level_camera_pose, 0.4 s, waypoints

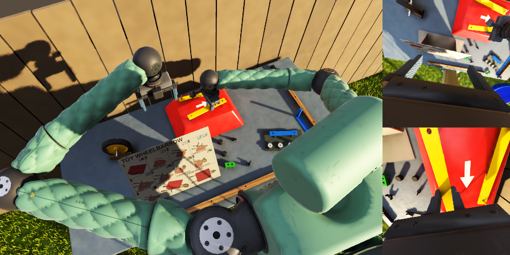R 11 1135 775, 0 100 0, -46 0 89, 25. L -176 795 571, 0 100 0, 94 0 35, 110. Base. Camera 1303, -7 87 50, 100 8 0
R503784444500600500454500589025 L456699393500600500594500535110 B500500500

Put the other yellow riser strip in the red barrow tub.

R502785444500600500454500589000
